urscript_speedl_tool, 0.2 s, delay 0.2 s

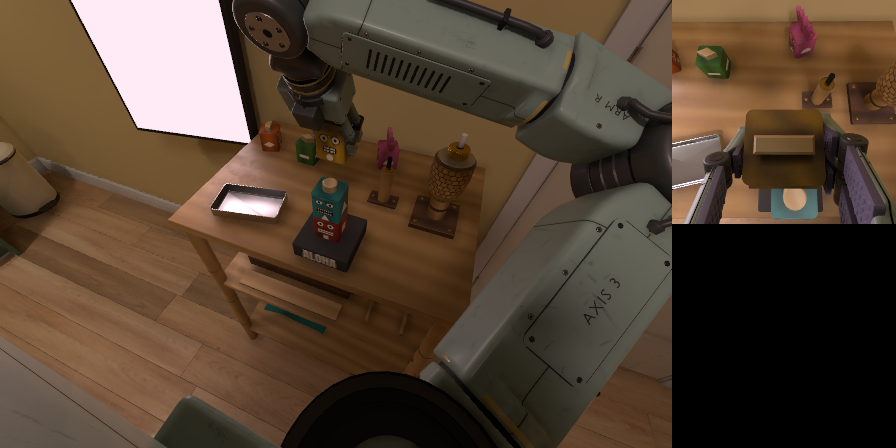R 0 277 441, 20 86 47, 92 0 -39, 53. Base. Camera 504, 0 75 66, 100 0 0

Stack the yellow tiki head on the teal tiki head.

speedl(in_tool([-0.093, 0.025, -0.046, 0.00, 0.00, 0.00]), a=5)
rq_move(162)
set_base([0.000, 0.000, 0.00])
